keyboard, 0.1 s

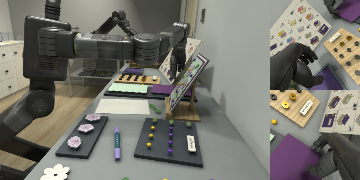R 200 243 953, -8 91 -41, 16 42 89, 44, tips 15 17 124, 24 76 125, 6 76 125, -10 40 66, -21 39 60. L -6 152 1256, 0 100 0, -96 0 29, 44, tips 15 -17 124, 21 -76 125, 4 -76 126, -12 -77 122, -27 -79 109. Base. Camera 325, 1 32 95, 100 -3 0

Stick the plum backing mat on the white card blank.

R> f5 w1 x1 L> x1
